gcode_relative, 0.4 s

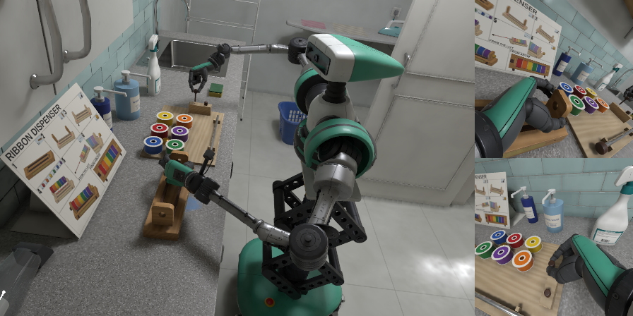R 538 -348 1033, -1 65 -76, 100 0 0, 2, tips 15 34 124, 16 59 125, 7 45 63, -10 43 56, -22 42 51. L 523 112 986, 6 -92 -39, -99 -1 -14, 55, tips 16 -13 125, 24 -84 125, 7 -82 125, -10 -43 56, -22 -42 51. Base. Camera 366 1059 1725, -3 -81 -59, -99 -5 13

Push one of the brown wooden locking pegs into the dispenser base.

T1 G91 G1 X0.0 Y-0.4 Z59.1 A0.0 B0.0 C0.0 S0.0
T2 G91 G1 X0.0 Y0.0 Z0.0 A0.0 B0.0 C0.0 S39.6
